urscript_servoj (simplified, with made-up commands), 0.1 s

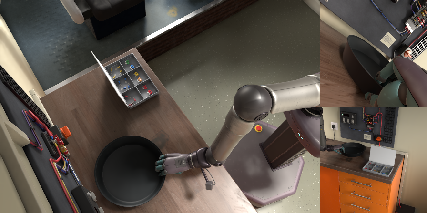R joints -1 67 5 102 19 -59 -13, 650 10 21, 49 -15 -86, 85 -13 51, 0, tips 16 36 123, 21 50 126, 4 49 124, -12 50 118, -27 50 109. Torso joints 835. Camera 729 259 1247, -13 -39 -91, -94 33 -1
servoj([-0.0194, 1.1776, 0.0949, 1.7785, 0.3288, -1.0338, -0.2247])
rq_move(255)
set_thumb([0.016, 0.036, 0.123])
set_index([0.021, 0.050, 0.126])
set_middle([0.004, 0.049, 0.124])
set_ring([-0.012, 0.050, 0.118])
set_little([-0.027, 0.050, 0.109])
set_torso([0.835])

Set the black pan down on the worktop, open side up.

servoj([-0.0181, 1.1702, 0.0954, 1.7809, 0.3300, -1.0244, -0.2265])
rq_move(243)
set_thumb([0.016, 0.032, 0.123])
set_index([0.021, 0.056, 0.127])
set_middle([0.003, 0.054, 0.124])
set_ring([-0.012, 0.053, 0.118])
set_little([-0.028, 0.054, 0.109])
